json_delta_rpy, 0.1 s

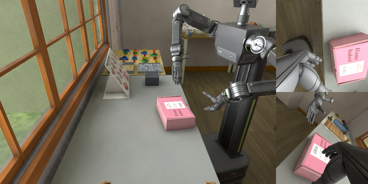R 479 30 177, 2 5 -100, 35 94 5, 81, tips 13 -10 103, 18 89 104, 3 89 105, -11 90 102, -23 87 86. L 451 298 166, 35 -92 -18, 18 -13 98, 81, tips 13 11 103, 18 -89 104, 3 -90 105, -11 -90 102, -23 -88 86. Base. Camera 1029 1045 706, -23 -85 -48, -96 27 -2

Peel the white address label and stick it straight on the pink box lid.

{"done": true}
